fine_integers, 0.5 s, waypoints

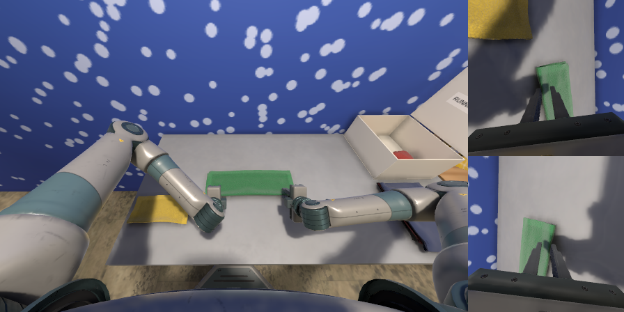R 477 -236 35, 66 1 -75, -75 -1 -66, 24. L 473 73 35, 66 1 -75, 75 1 66, 24. Base. Head 0 49. Camera 133 -1 691, 66 0 -75, 0 -100 0
47671,-23551,3511,-18049,17876,-6742,2371,47265,7313,3477,17900,18111,6834,2408,0,0,0,17,8500

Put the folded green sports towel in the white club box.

45877,-23562,5555,-18523,18355,-6137,3072,45451,7262,5487,18402,18589,6242,3096,9,-15,1,19,8489
